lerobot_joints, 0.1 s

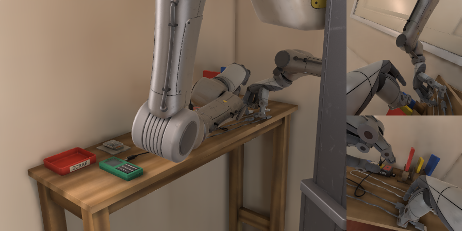R joints 19 14 -26 85 36 -53 7, 628 -87 15, -9 33 -94, 91 41 5, 10, tips 17 32 122, 18 69 124, 7 47 80, -11 43 71. L joints 4 11 -41 91 -11 4 -2, 585 -30 125, 76 -37 -54, -22 64 -74, 15, tips 15 -29 134, 16 -72 135, 7 -47 81, -11 -44 72. Torso joints 835. Base. Camera -574 415 449, 93 -18 -31, -21 -98 -4
{"right_j1.pos": 18.5, "right_j2.pos": 13.9, "right_j3.pos": -25.7, "right_j4.pos": 84.8, "right_j5.pos": 36.2, "right_j6.pos": -53.0, "right_j7.pos": 6.5, "right_grip.pos": 9, "right_thumb_x.pos": 16.6, "right_thumb_y.pos": 32.1, "right_thumb_z.pos": 122.4, "right_index_x.pos": 18.0, "right_index_y.pos": 69.0, "right_index_z.pos": 123.7, "right_middle_x.pos": 6.7, "right_middle_y.pos": 47.0, "right_middle_z.pos": 80.4, "right_ring_x.pos": -10.9, "right_ring_y.pos": 43.3, "right_ring_z.pos": 71.5, "left_j1.pos": 4.2, "left_j2.pos": 11.1, "left_j3.pos": -40.5, "left_j4.pos": 91.5, "left_j5.pos": -10.7, "left_j6.pos": 3.7, "left_j7.pos": -2.2, "left_grip.pos": 14, "left_thumb_x.pos": 15.0, "left_thumb_y.pos": -28.9, "left_thumb_z.pos": 134.1, "left_index_x.pos": 16.3, "left_index_y.pos": -72.3, "left_index_z.pos": 135.4, "left_middle_x.pos": 7.0, "left_middle_y.pos": -47.4, "left_middle_z.pos": 80.6, "left_ring_x.pos": -11.1, "left_ring_y.pos": -43.6, "left_ring_z.pos": 71.6, "t1.pos": 834.7, "forward.pos": 0.0, "left.pos": 0.0, "turn_left.pos": 0.0}

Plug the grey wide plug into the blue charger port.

{"right_j1.pos": 18.3, "right_j2.pos": 13.3, "right_j3.pos": -26.1, "right_j4.pos": 83.1, "right_j5.pos": 36.1, "right_j6.pos": -51.4, "right_j7.pos": 5.8, "right_grip.pos": 9, "right_thumb_x.pos": 16.4, "right_thumb_y.pos": 31.6, "right_thumb_z.pos": 122.3, "right_index_x.pos": 18.4, "right_index_y.pos": 69.3, "right_index_z.pos": 123.8, "right_middle_x.pos": 6.6, "right_middle_y.pos": 46.3, "right_middle_z.pos": 80.4, "right_ring_x.pos": -10.9, "right_ring_y.pos": 43.3, "right_ring_z.pos": 72.2, "left_j1.pos": 4.2, "left_j2.pos": 11.1, "left_j3.pos": -40.5, "left_j4.pos": 91.4, "left_j5.pos": -10.7, "left_j6.pos": 3.7, "left_j7.pos": -2.2, "left_grip.pos": 14, "left_thumb_x.pos": 14.7, "left_thumb_y.pos": -28.8, "left_thumb_z.pos": 134.0, "left_index_x.pos": 15.7, "left_index_y.pos": -73.0, "left_index_z.pos": 135.5, "left_middle_x.pos": 6.9, "left_middle_y.pos": -47.3, "left_middle_z.pos": 80.6, "left_ring_x.pos": -11.1, "left_ring_y.pos": -43.6, "left_ring_z.pos": 71.7, "t1.pos": 834.7, "forward.pos": 0.0, "left.pos": 0.1, "turn_left.pos": 0.0}
